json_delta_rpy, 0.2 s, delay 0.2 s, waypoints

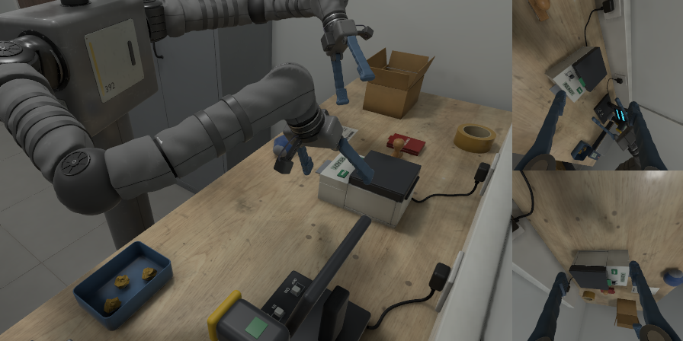R 680 -85 174, 34 41 -85, -93 28 -24, 124. L 674 143 267, 42 -59 -68, 40 -56 73, 124. Camera 733 -728 617, -28 77 -58, 94 33 -1

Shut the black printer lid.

{"done": true}
